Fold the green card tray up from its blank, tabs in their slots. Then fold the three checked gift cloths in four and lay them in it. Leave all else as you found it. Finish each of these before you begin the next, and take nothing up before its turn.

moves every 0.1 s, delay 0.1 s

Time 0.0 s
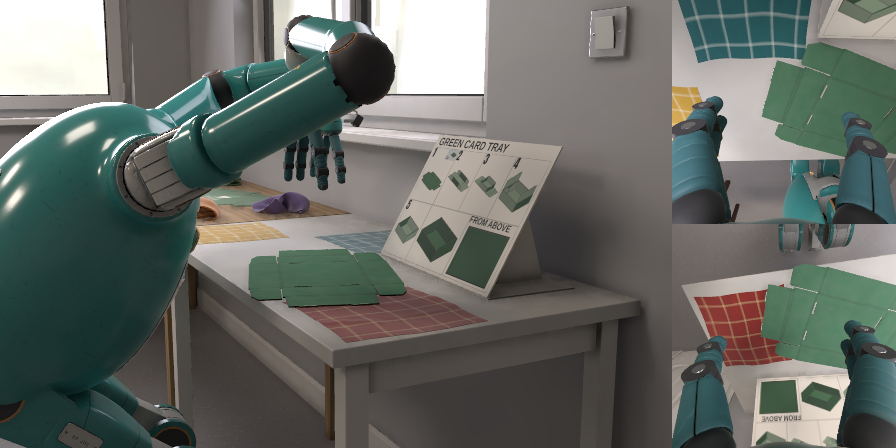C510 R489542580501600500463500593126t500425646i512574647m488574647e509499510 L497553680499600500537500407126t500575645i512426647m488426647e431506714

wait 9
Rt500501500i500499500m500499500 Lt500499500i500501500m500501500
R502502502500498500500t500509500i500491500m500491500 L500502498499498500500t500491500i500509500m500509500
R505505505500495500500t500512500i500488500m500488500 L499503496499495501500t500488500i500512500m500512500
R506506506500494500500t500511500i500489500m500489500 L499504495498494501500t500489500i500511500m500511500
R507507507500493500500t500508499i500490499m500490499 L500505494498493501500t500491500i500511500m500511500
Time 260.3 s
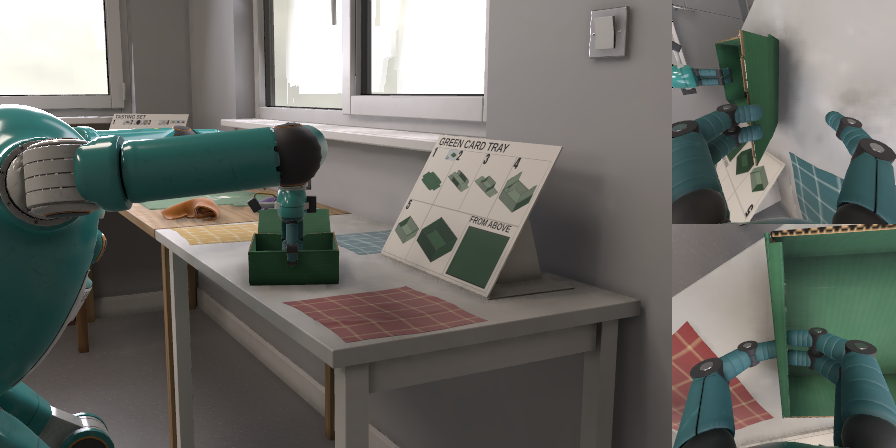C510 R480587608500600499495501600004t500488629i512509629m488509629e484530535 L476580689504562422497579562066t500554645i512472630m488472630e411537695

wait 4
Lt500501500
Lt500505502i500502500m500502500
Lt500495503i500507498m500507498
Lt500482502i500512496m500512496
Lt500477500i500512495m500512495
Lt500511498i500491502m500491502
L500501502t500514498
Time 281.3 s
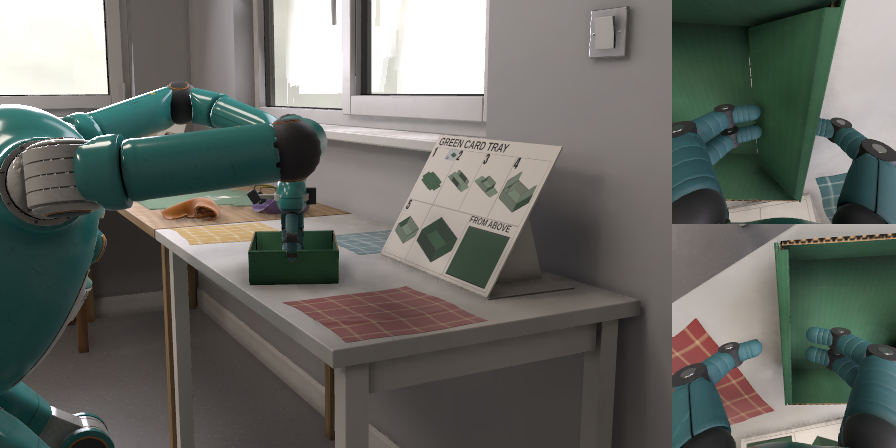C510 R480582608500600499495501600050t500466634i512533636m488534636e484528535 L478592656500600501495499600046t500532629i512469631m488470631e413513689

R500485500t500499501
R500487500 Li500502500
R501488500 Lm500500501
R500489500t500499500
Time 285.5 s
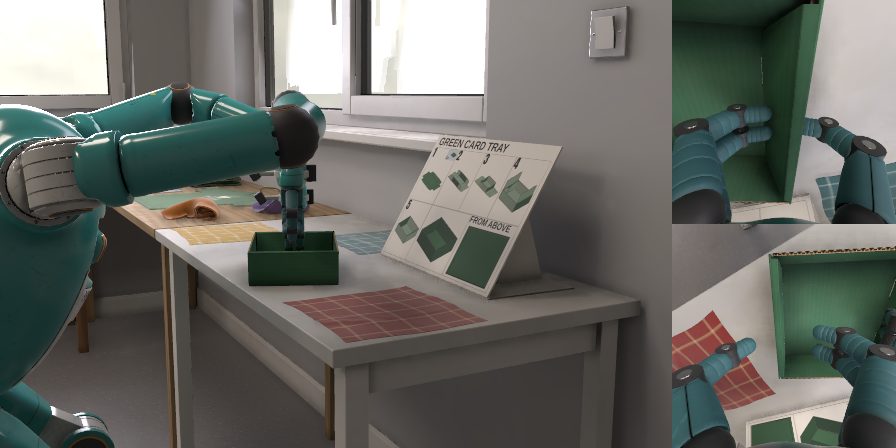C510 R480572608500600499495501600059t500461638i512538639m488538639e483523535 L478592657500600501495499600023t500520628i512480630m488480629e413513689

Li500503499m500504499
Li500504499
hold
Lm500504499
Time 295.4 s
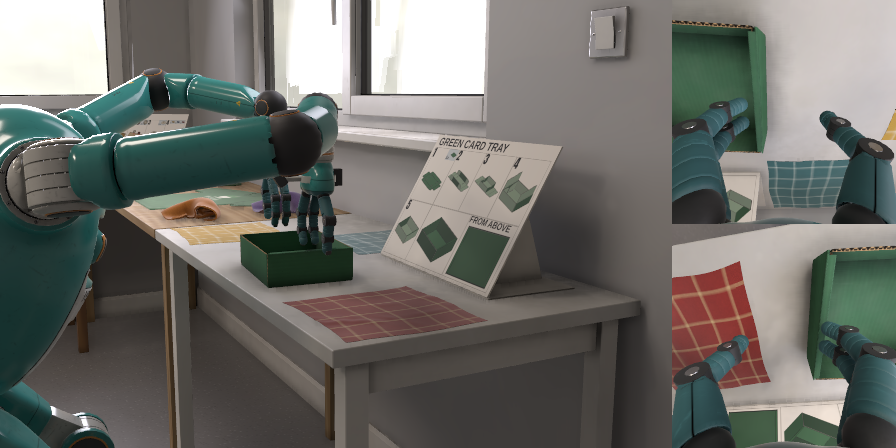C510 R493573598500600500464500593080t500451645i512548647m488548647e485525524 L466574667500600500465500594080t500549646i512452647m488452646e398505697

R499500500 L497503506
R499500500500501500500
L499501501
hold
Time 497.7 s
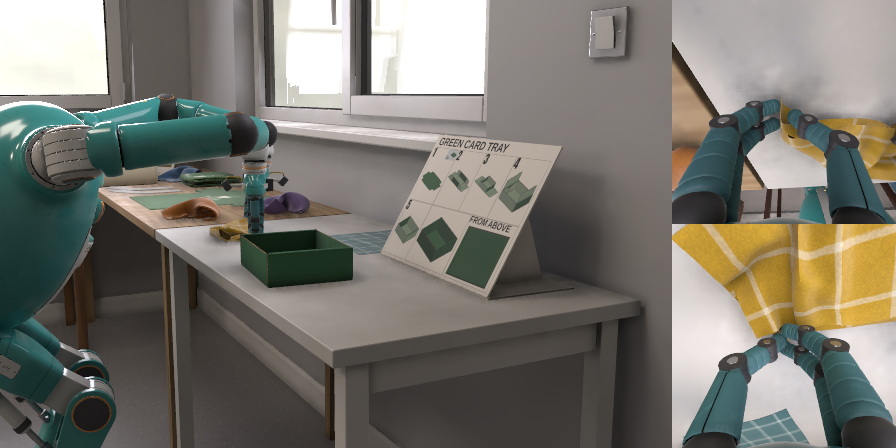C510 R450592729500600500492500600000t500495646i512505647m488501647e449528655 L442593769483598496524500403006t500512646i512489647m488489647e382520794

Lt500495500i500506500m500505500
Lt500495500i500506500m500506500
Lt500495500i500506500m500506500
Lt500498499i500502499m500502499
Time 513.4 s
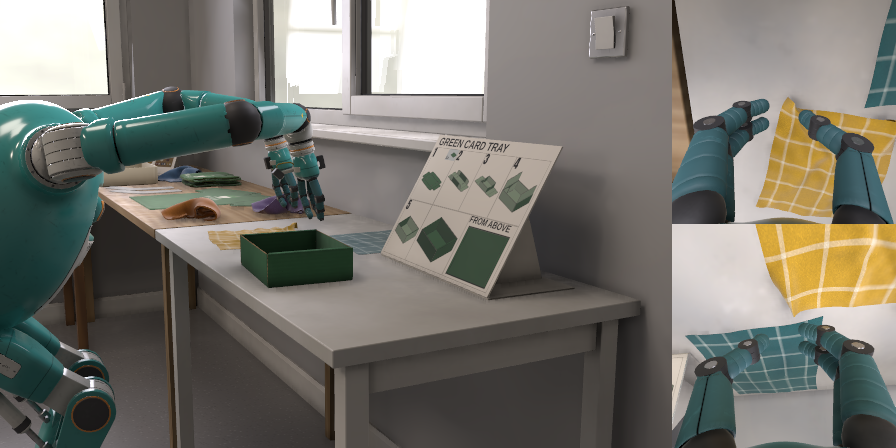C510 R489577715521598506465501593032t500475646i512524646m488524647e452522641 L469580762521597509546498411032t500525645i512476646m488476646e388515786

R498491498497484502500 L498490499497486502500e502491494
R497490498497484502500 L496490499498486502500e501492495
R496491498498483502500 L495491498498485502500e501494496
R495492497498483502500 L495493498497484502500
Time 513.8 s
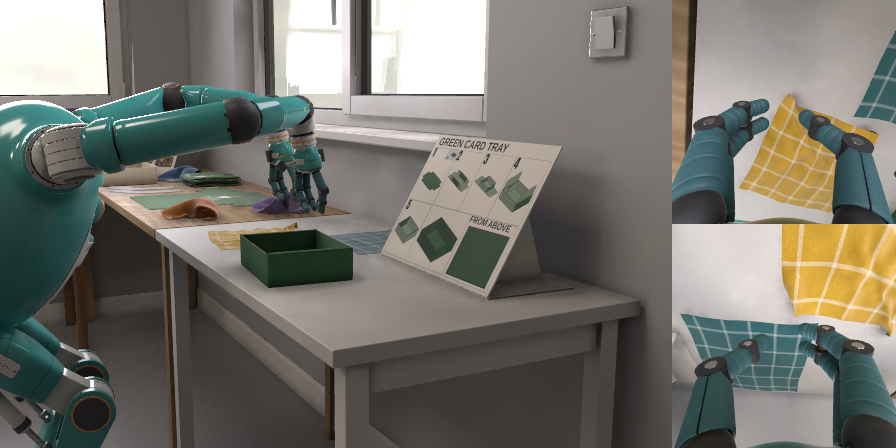C510 R488573714516598507443503582032t500475646i512524646m488524647e451521641 L468576762516598509563497423032t500525645i512476646m488476646e389512784

R493493497497483503500 L493493498497484502500
R493494496497483503500 L492494498497485502500
R492494496497483502500 L491494497497485502500
R490495495497483502500 L490494496497485502500
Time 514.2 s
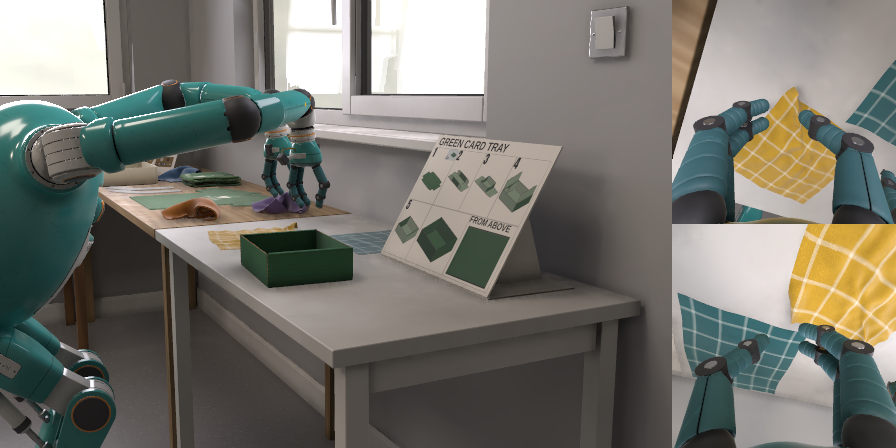C510 R485570713511599507424504565032t500475646i512524646m488524647e451520640 L465573761511599508580496440032t500525645i512476646m488476646e389510784

R489495495498483502500 L489495496497485503500
R488496495498483502500 L488497496497485503500
R487497495497484503500e499495496 L488498495497486502500
R486498495497485503500 L487498495497486502500
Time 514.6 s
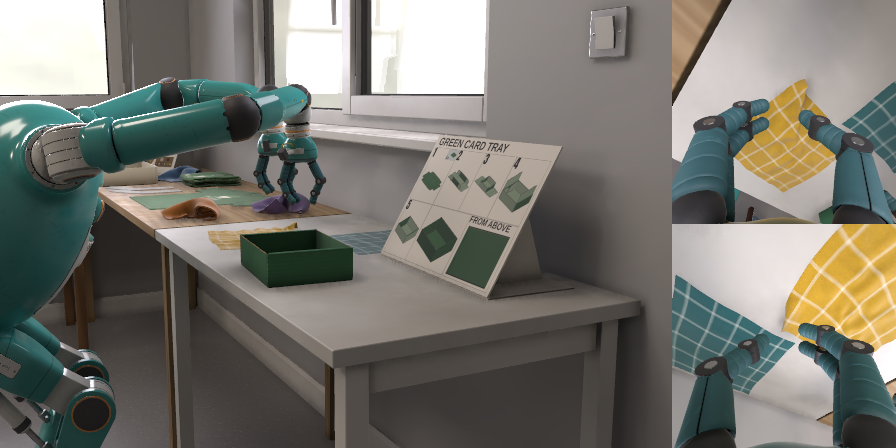C510 R480568710507600506410504543032t500475646i512524646m488524647e452519638 L460571759506600506592497460032t500525645i512476646m488476646e388509784

R486498494498486502500 L486498495498487502500
R486499494498487502500 L486498495498488502500
R486499494498487502500 L486499494498489501500
R486499495498488502500 L487499495498489501500
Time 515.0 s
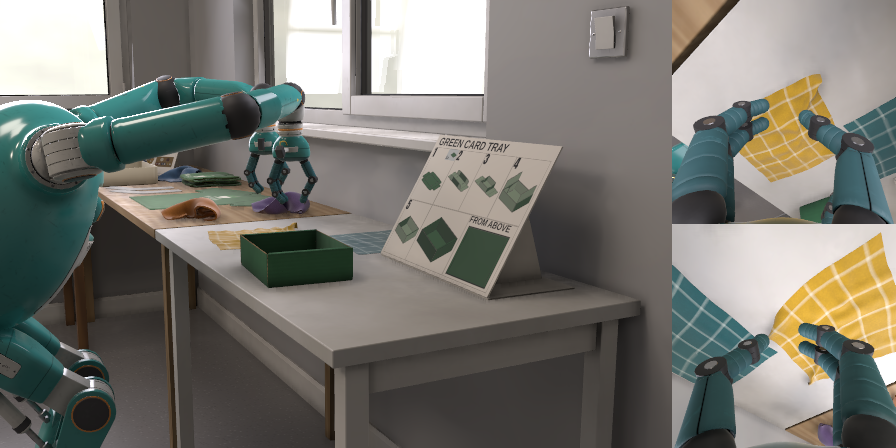C510 R474567708502600503403502523032t500475646i512524646m488524647e452518635 L454570757502600503598499479032t500525645i512476646m488476646e385507787

R487499495498490501500 L488500495498491502500
R489500495499492501500 L489500496498493502500
R494500497 L494500498499496501500
R498500499500498501500
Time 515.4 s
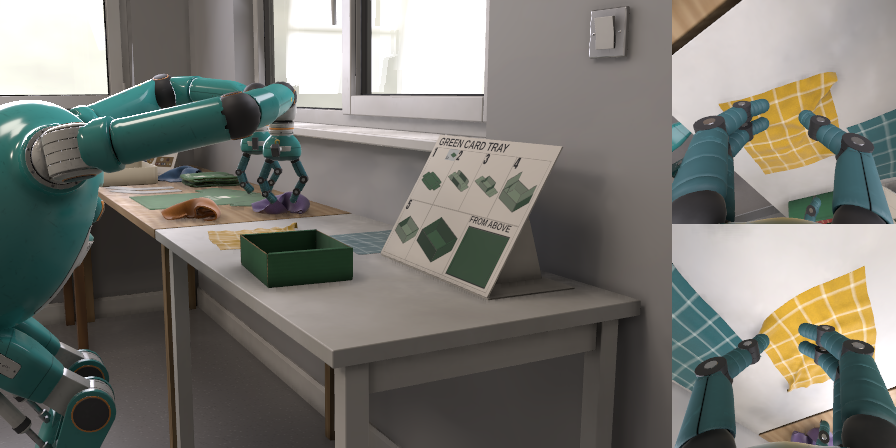C510 R469567706501600501400500507032t500475646i512524646m488524647e452518633 L449569755500600500600500493032t500525645i512476646m488476646e382506789

L500500500
L500500500500500500500
hold
hold
R500500501
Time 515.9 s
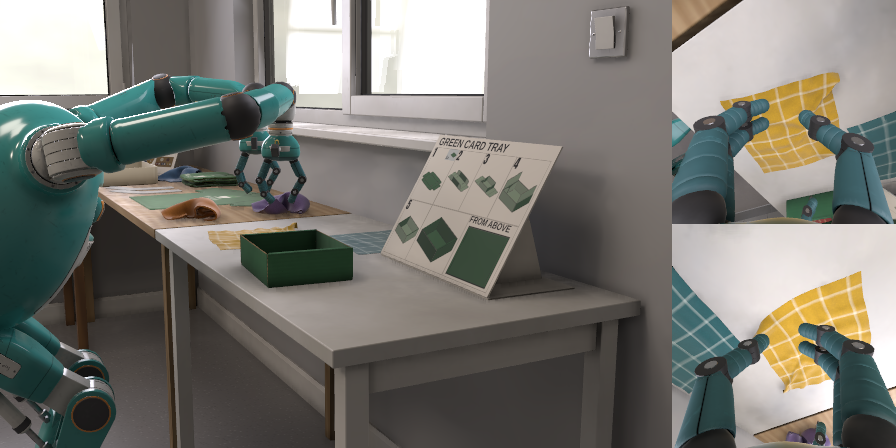C510 R468567705500600501400500505032t500475646i512524646m488524647e452518633 L449569755500600500600500494032t500525645i512476646m488476646e382506789

hold
R500500501
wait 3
R499503500500499500500 L499504499500498500500
R498507500500497500500 L499507498500497500500
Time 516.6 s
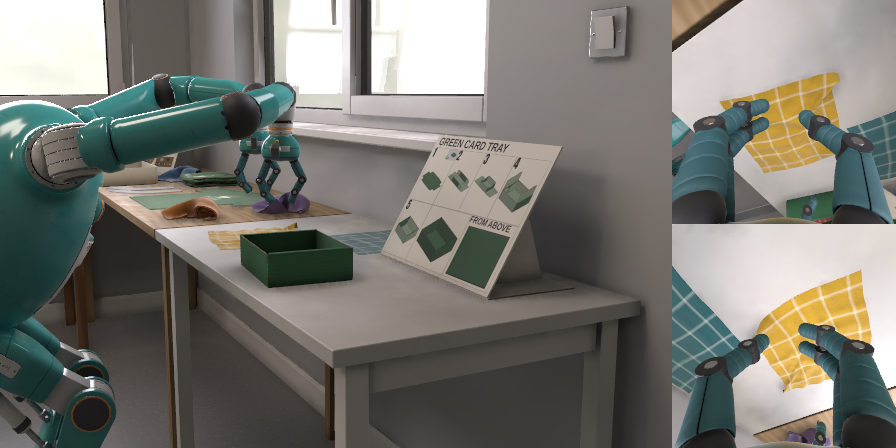C510 R468567706500600501400500505032t500475646i512524646m488524647e452518633 L449569755500600500600500494032t500525645i512476646m488476646e382506789

R497510499500495500500 L499510498500496500500e500501500
R496511499500494500500 L499511498500495500500
R495513499500493500500 L498512497500495500500
R495513499500493500500 L498513497500495500500
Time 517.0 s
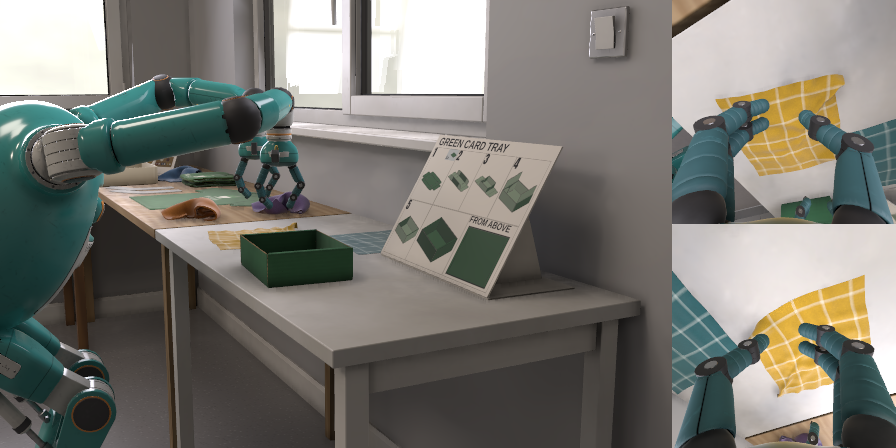C510 R467571706500600500400500499032t500475646i512524646m488524647e453521633 L448573754500600500600500500032t500525645i512476646m488476646e382507789

R496514499500493500500e501504498 L498515497500494500500
R496515499500493500500e501504499 L498515497500493500500
R495515499500492500500e501505499 L498515497500493500500
R495515499500492500500 L498515497500494500500
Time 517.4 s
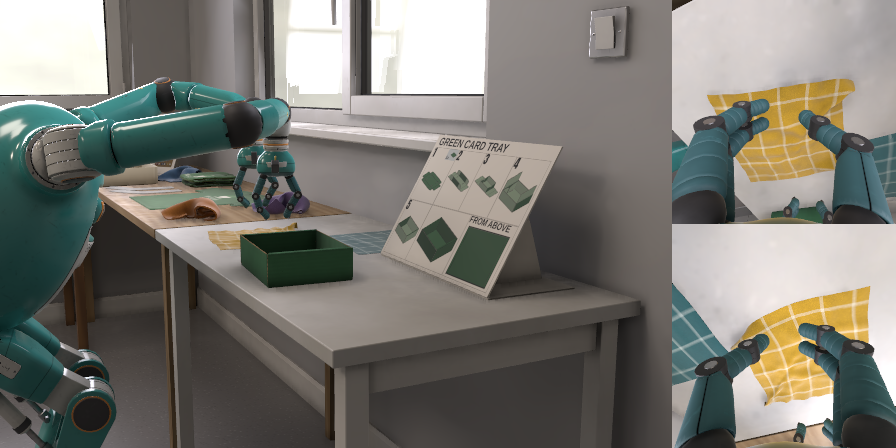C510 R465577705500600500401500488032t500475646i512524646m488524647e453523632 L447579752500600500600500509032t500525645i512476646m488476646e383509789

R495513499500492500500 L498514497500494499500
R495514499500493500500 L498514497499494500500
R496513500500494500500 L498512497499494500500
R496512499500494500500 L499512497500495500500
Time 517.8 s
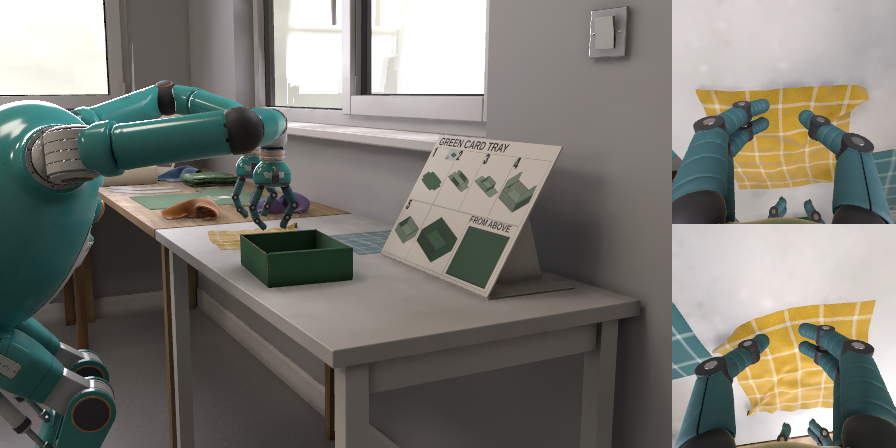C510 R463583705500600500403500477032t500475646i512524646m488524647e453526631 L446586751500600500598500518032t500525645i512476646m488476646e384511790

R496510499500494500500 L499510498500496500500
R498508499500496500500 L499508499500497500500
R499504500500498500500 L499505499500498500500
hold
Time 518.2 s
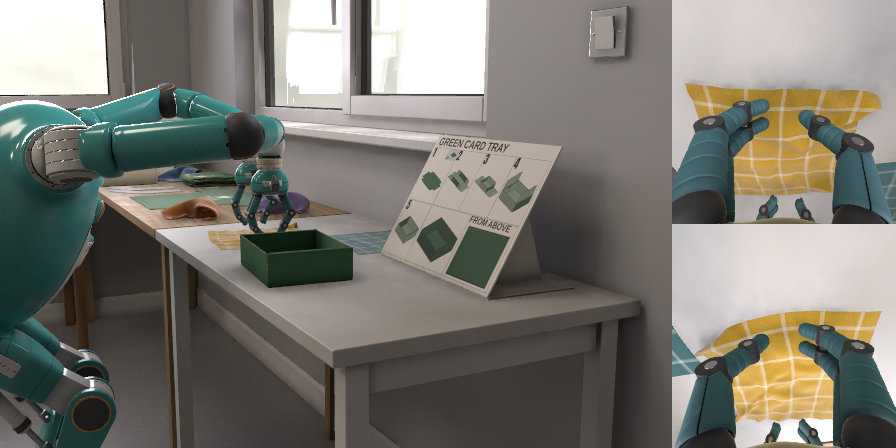C510 R461588705500600500405500469032t500475646i512524646m488524647e454528631 L446590750500600500597500524032t500525645i512476646m488476646e384513790

hold
hold
R500502500 L500501500
R500505500 L500504500
R499508500 L500507500
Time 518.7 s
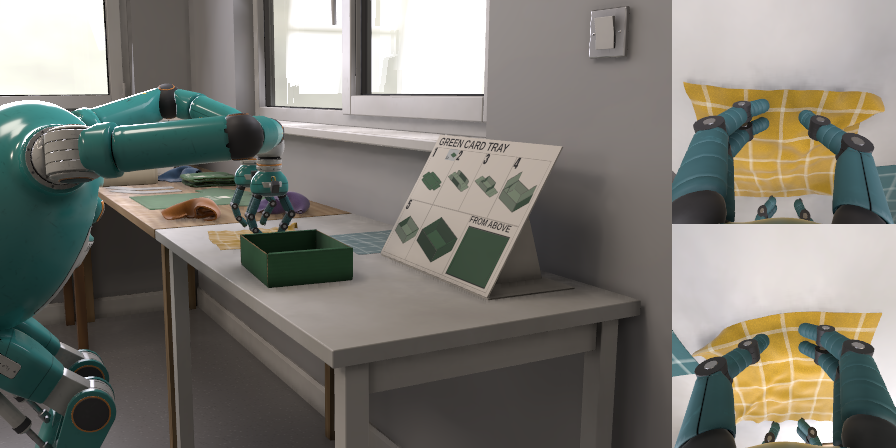C510 R461588705500600500405500469032t500475646i512524646m488524647e454528631 L446591750500600500597500525032t500525645i512476646m488476646e385513790

R499509500 L500508500
R500508500 L499508500
R500508500 L499507500
R500507500 L500506500
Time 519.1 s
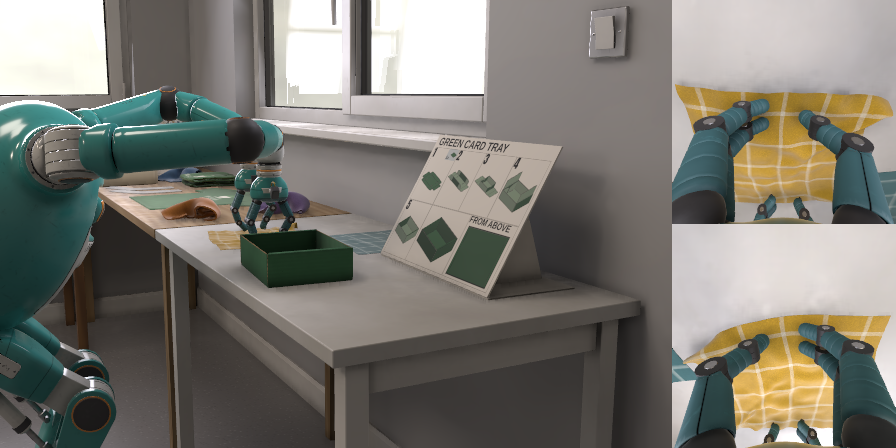C510 R461592705500600500405500469032t500475646i512524646m488524647e454530631 L445594750500600500597500525032t500525645i512476646m488476646e385514790

R499507499 L500505500
R500506500
R500505500 Li500500501m500500501
Ri500501501 L501504500
Lt500498499m500501500
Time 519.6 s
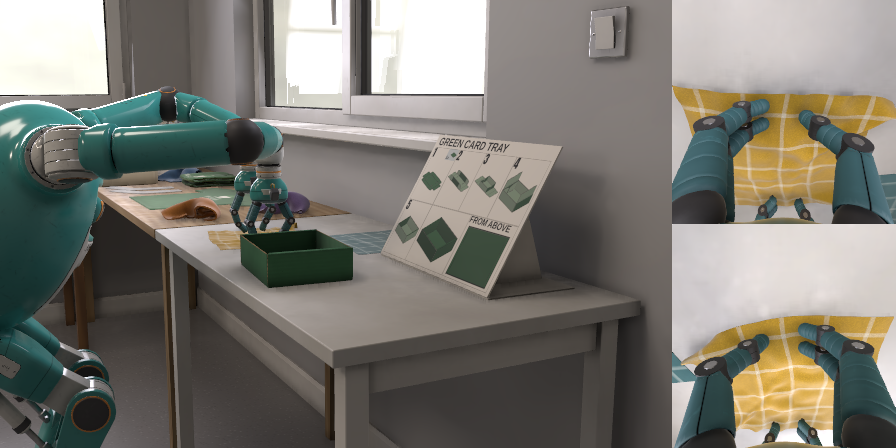C510 R461592705500600500405500469032t500475646i512523646m488524646e454531631 L445594750500600500597500525032t500525645i512476646m488476646e385515790

Lt500494498i500503499m500504499
Lt500493498i500504499m500505499
Lt500495499m500504499
Lt500498500m500502500
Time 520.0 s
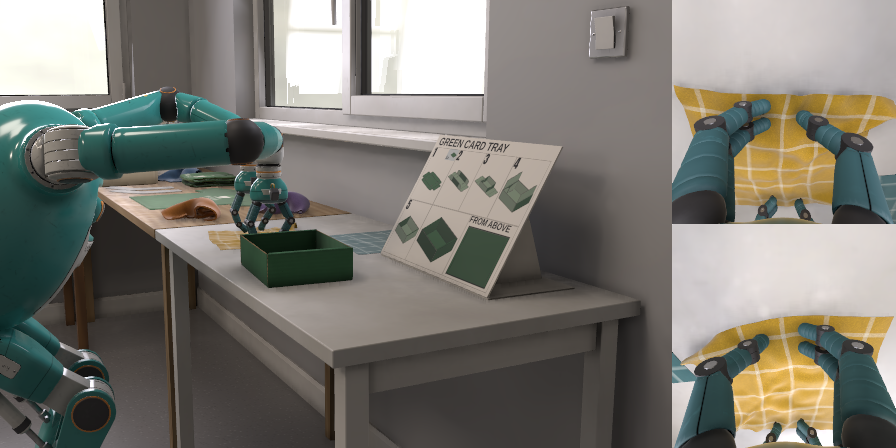C510 R461592705500600500405500469032t500475646i512523646m488524646e454531631 L445595750499600500597501525026t500521644i512478645m488478645e385515790

Ri500502501 Lt500500501
Rt500501499 Lt500501501i500500501m500499501
Rt500506499i500496500m500495500 Lt500499500i500502500m500501500
R500504500t500505500 Lt500496499i500504500m500504500
Ri500496500
Rt500504500i500496500m500496500 Lt500496499m500504500
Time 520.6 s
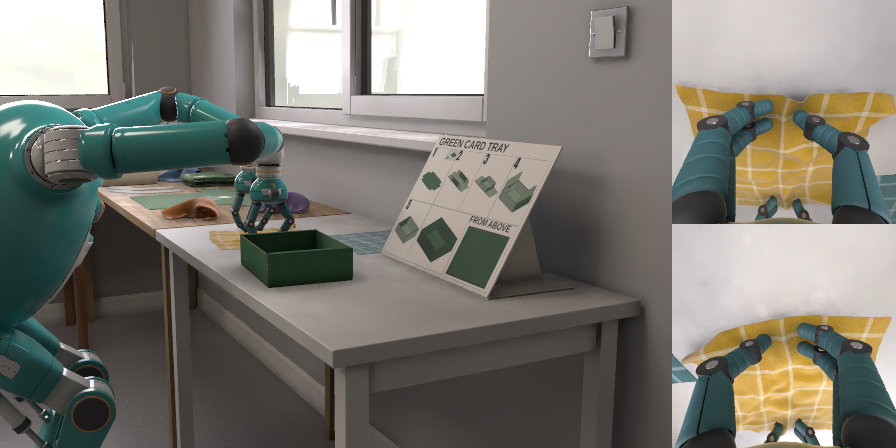C510 R461592705500600500405500469026t500478645i512521646m488521646e454531631 L445595750500600500597500525020t500518644i512481645m488481645e385515790

Rt500504500i500496500m500496500 Lt500497500i500503500m500503500
Rt500504500i500496500m500496500 Lt500497500m500503500
Rt500504500i500496500m500496500 L500503500i500502500
R500504499t500504500m500496500 Lt500497499i500502500m500502500
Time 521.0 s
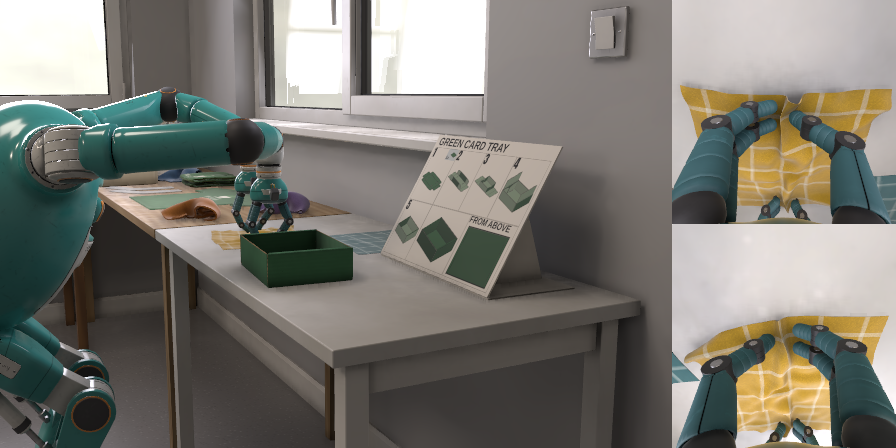C510 R461592705500600500405500469018t500482645i512517646m488517646e454531631 L445595750500600500597500525012t500514643i512485644m488485645e385515790

Rt500504500i500496500m500496500 Li500502500m500502500
Rt500505500m500496500 Li500502500m500502500
Ri500497500m500496500 L501503501t500498500
Rt500505500i500497501m500496501
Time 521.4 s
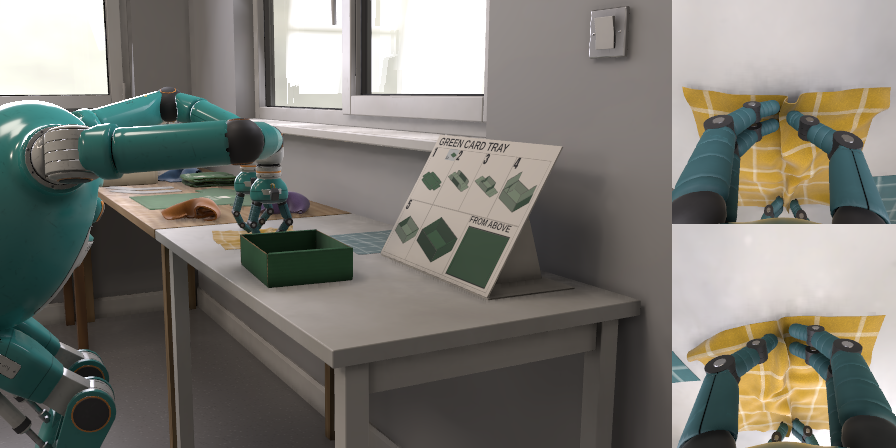C510 R461592705501600500405501469011t500485645i512513646m488512646e454531631 L445595750500600500597500525007t500511642i512488644m488488644e385515790

Rt500505500i500497501m500496501 Li500501501m500501501
Rt500505500i500496500m500496500 L500503500t500499500
Rt500505500i500496500m500495500 Lt500499500i500502500m500501500
Rt500505500i500495500m500495500 Lt500498500m500501500
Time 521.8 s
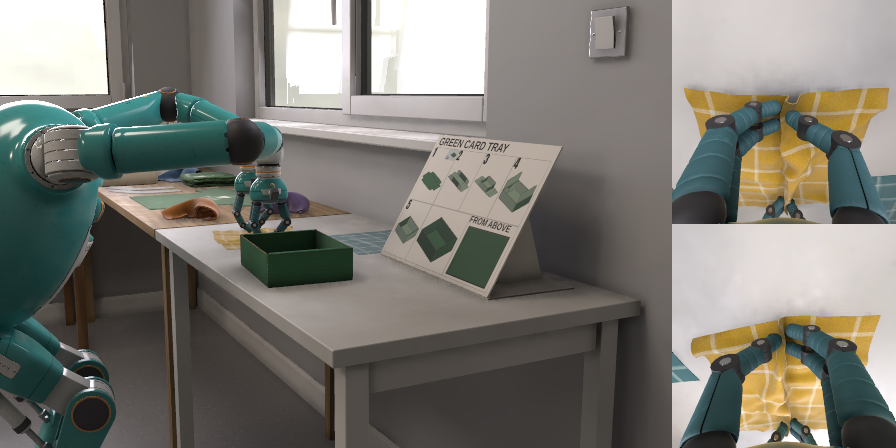C510 R461592705500600500405500469002t500490646i512510646m488508647e454531631 L445595750500600500597500525004t500510643i512489644m488489644e385515790

Rt500505500m500495500 Lm500501500
Rt500504500i500495500m500494500
Rt500501499i500494499m500499499 Li500501501
Ri500493499 Lt500499500m500502501
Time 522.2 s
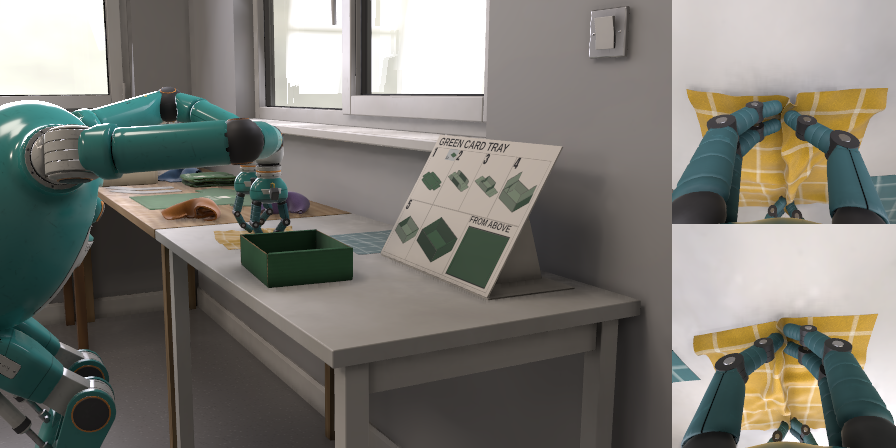C510 R461592705500600500405501469000t500491647i512507647m488506648e454531631 L445595750500600500597500525002t500509643i512490644m488490644e385515790

R500505500t500506497i500497498m500495498 L500504501i500501500
R501504500t500510497i500495498m500493498 Lt500498500i500501500m500502500
Rt500513495i500494497m500490497 L501504501i500502500
Lm500501500
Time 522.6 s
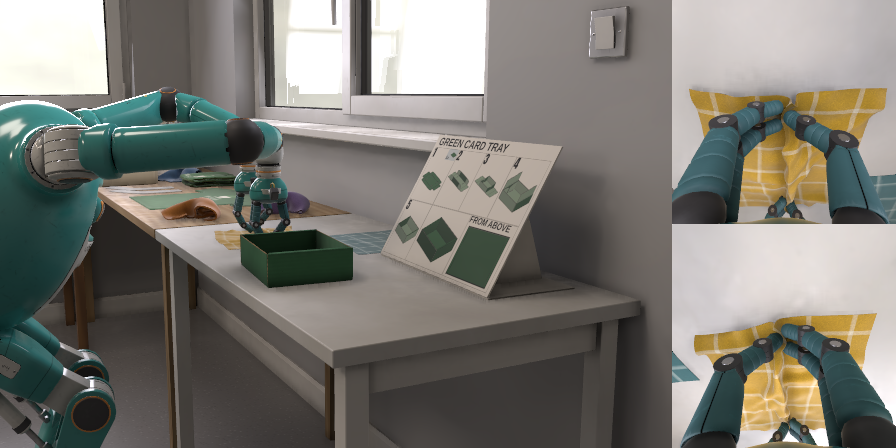C510 R461592705500600500405500469000t500491646i512506647m488505647e454531631 L445595750500600500597500525000t500508643i512491644m488491644e385515790

L500503500t500498500
Ri500493497 Lm500502500
Li500502500
L500504501500500500500t500498499
Lm500502500
Lt500497499i500503500
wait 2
R500501499t500514494i500491496m500490496 L500501501t500494498i500504499m500504499
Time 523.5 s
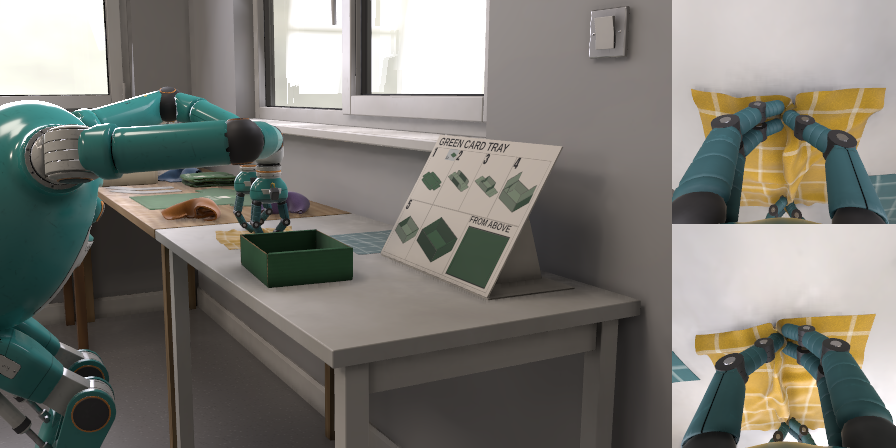C510 R461592705500600500405500469000t500492646i512506647m488504647e454531631 L445595750500600500597500525000t500507643i512492645m488492645e385515790

R500498499t500514493m500489495 L500497500i500505499
R501494500 L500494500t500494498m500504499
R501490501 L501490500t500494498i500505499m500505499
R501489500t500513494 L501489500i500505498m500505498
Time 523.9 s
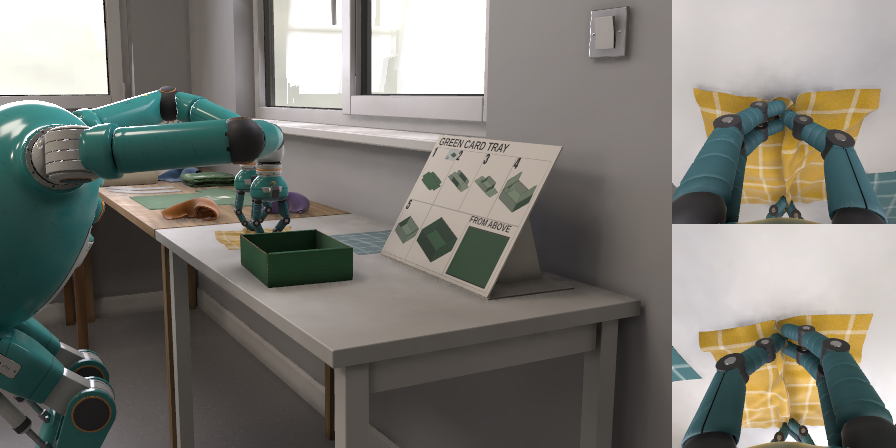C510 R461590705500600500405500469000t500493646i512505647m488504647e454530631 L445593750500600500597500525000t500505643i512494645m488494645e385514790

R500489500500499500500 L500489500t500494497
R501488500 L500488500t500493497i500506498m500506498
R501487501 L501487500
R502487501 L501487500500499500500
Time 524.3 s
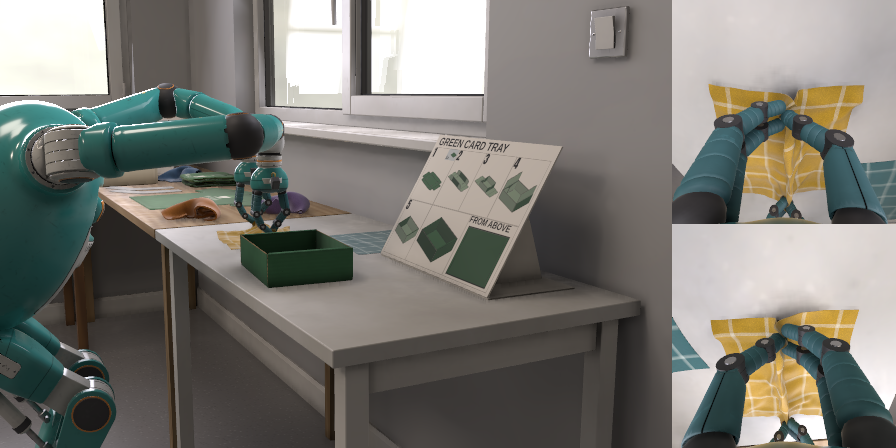C510 R461585705500600500405500468000t500493646i512505647m488504647e454528631 L446588750500600500597500525000t500505643i512494645m488494645e384512790

R503487501500499500500 L502487500500498501500
R504486501500498500500 L503486500500497501500
R505486501499498500500 L504486500500497500500
R505487501499498500500 L504486501500497500500
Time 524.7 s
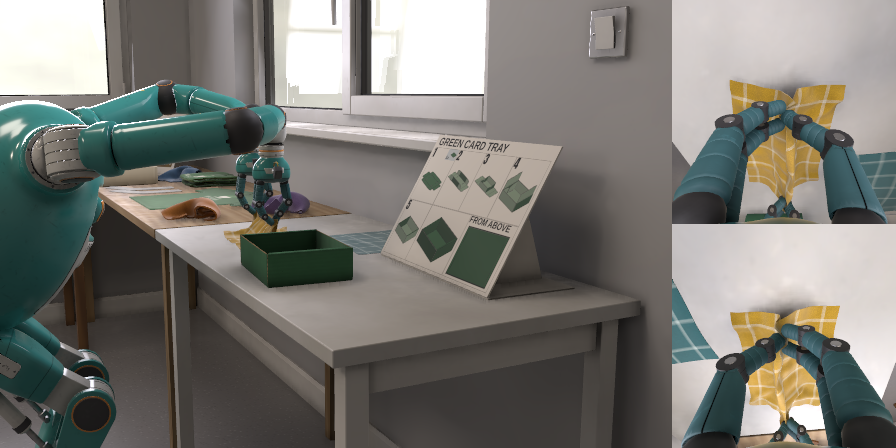C510 R463579705500600500406500466000t500493646i512505647m488504647e453525631 L447582750499600500596501528000t500505644i512494645m488494645e384510789

R506487502 L504486501500497500500
R507487502500499500500 L505486501500497500500
R507487501500498500500 L505486500500498500500
R506487501 L505486500500498500500
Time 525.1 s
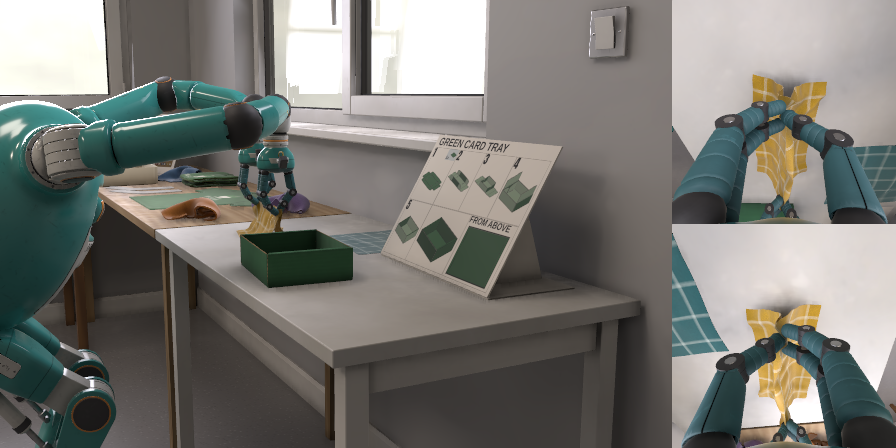C510 R465573706500600499407500464000t500493646i512505647m488504647e453523633 L449576750499600500595501533000t500505644i512494645m488494645e384508788

R506487502e498491503 L505487500500498500500e501497497
R507488502 L505488501e501493495
R507488501 L505489501500499500500
R506489501 L505489501
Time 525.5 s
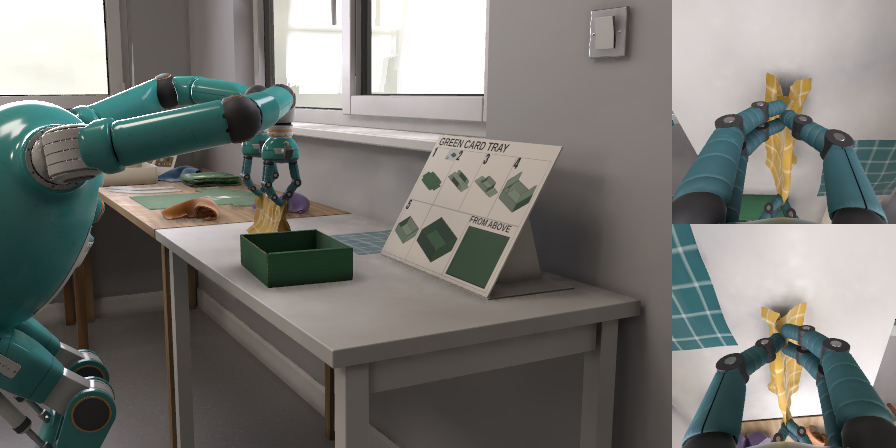C510 R468568706500600499407500463000t500493646i512505647m488504647e452520635 L451570750500600500594501535000t500505644i512494645m488494645e385506786

R506490501 L504490501500499500500
R505491502 L504490500
R505492502 L504491500500499500500
R505493501 L504492500
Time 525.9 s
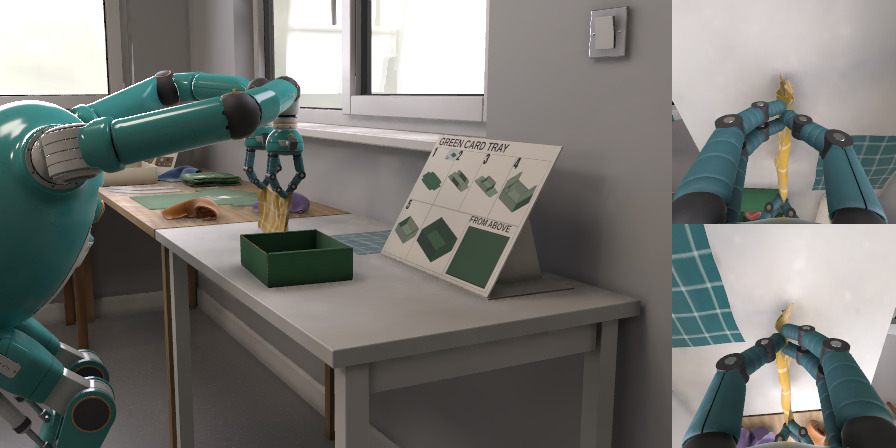C510 R471563707500600499407500463000t500493646i512505647m488504647e452518636 L453566751500600500593500536000t500505644i512494645m488494645e385504784

R504494501 L503493500500499500500
R502497501 L502496500
R501499500
hold
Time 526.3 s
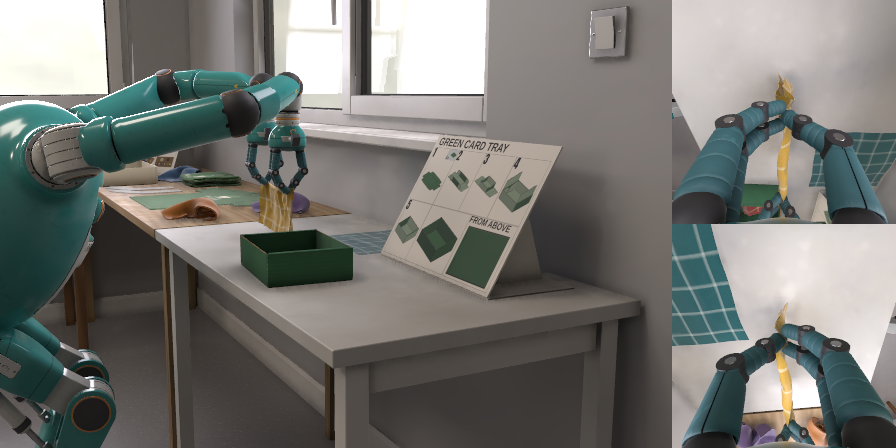C510 R472561707500600499407500463000t500493646i512505647m488504647e451517638 L454563751500600500593500537000t500505644i512494645m488494645e386503783

hold
hold
hold
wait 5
R498501500501500499500 L498502499501500499500
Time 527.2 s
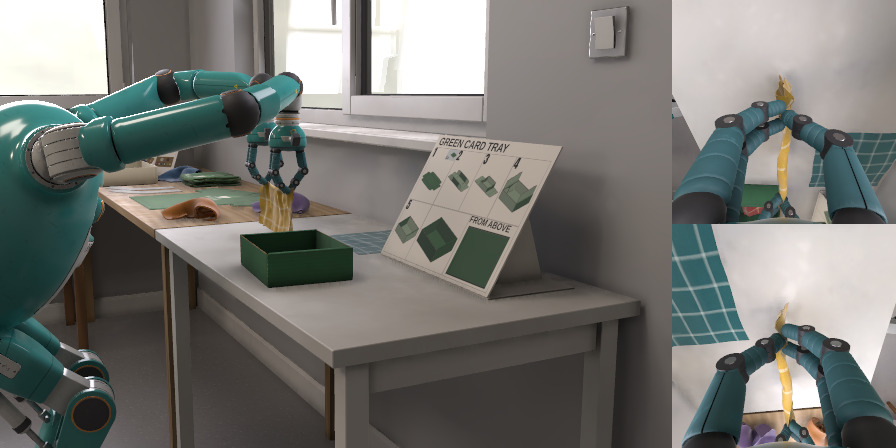C510 R472561707500600499407500463000t500493646i512505647m488504647e451517637 L454564751500600500593500537000t500505644i512494646m488494645e386503783

R496503499502500498500 L497503498501500498500
R494504498502500497500 L495504498501500497500
R493504498501500497500 L494505497501500497500
R493504498501500497500 L493505497502500497500
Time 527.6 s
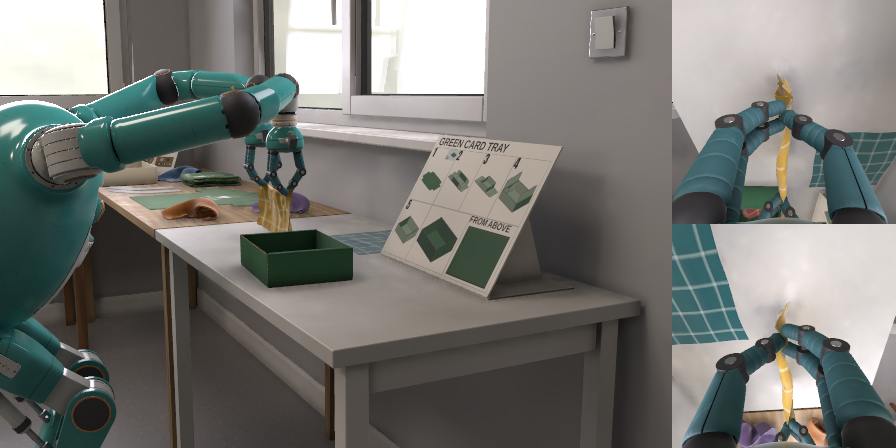C510 R471562707503600501407503463000t500493646i512505647m488504647e452517635 L453565750502600501593498537000t500505644i512494646m488494645e385503784

R492505497502500497500 L492506497502500496500
R491506496502500496500 L492506496502500496500
R490507496502500496500 L490507496501500496500
R489508495501500496500 L489507496501500496500
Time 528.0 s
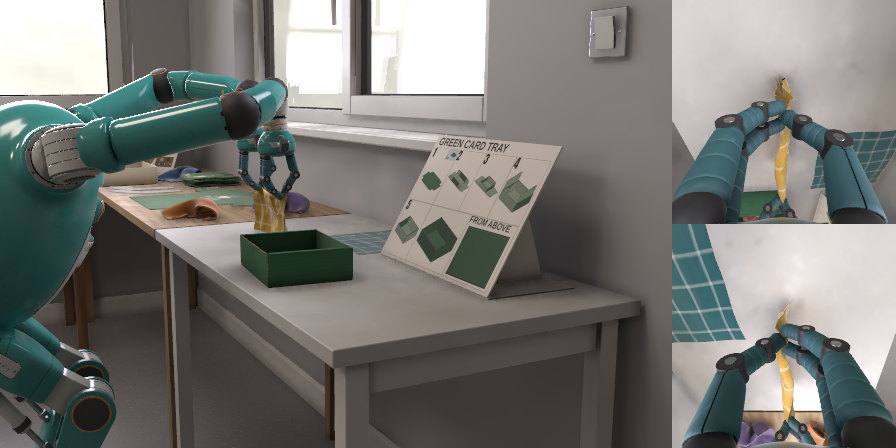C510 R467565706508600504407509463000t500493646i512505647m488504647e452518631 L449567749508600504593491537000t500505644i512494646m488494645e382502787

R488508495501500496500 L488508495501500496500
R488509495502500496500e500499489 L488508495502500495500
R488509495502500496500 L488509495502500495500
R488509495502500496500 L488509495502500496500
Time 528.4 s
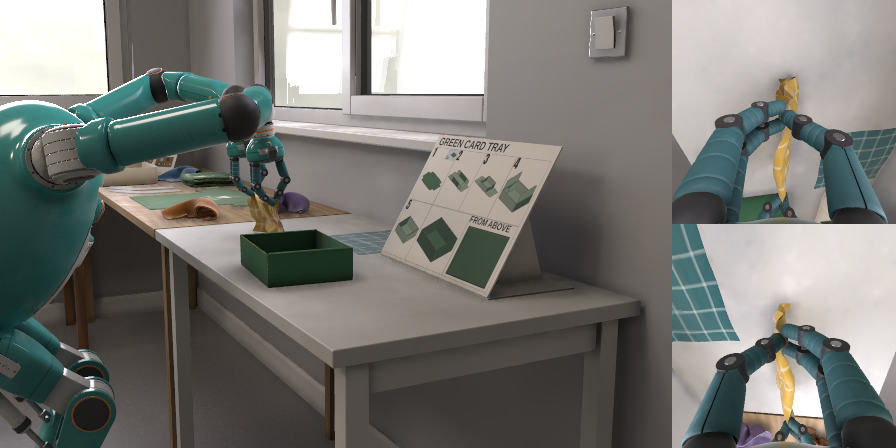C510 R462568704514599506408516464000t500493646i512505647m488504647e452519626 L445571747514599506592484537000t500505644i512494646m488494645e378502790

R487510496502499496500 L489510495502500496500
R488510495502500495500 L489511495502500495500t500493497
R488510495502500495500 L488511496502500495500e494497503
R488511495502500496500 L488510496501500495500
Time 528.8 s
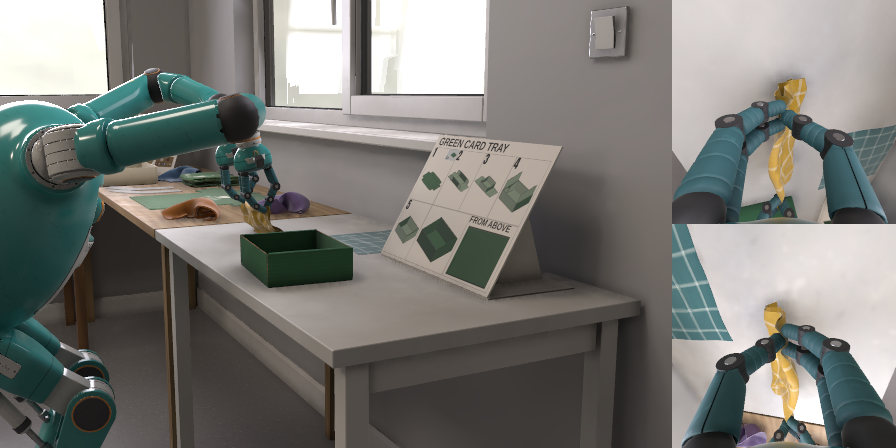C510 R457572702522597509410523464000t500493646i512505647m488504647e453519622 L440575745521597509590477536000t500505644i512494646m488494646e376502792

R489511495501500496500 L489510495501500496500i500507497m500506497
R489511496501500496500 L489511495502500496500
R489510496502500496500 L489512496502500496500
R489510495502500496500 L489511496502500495500
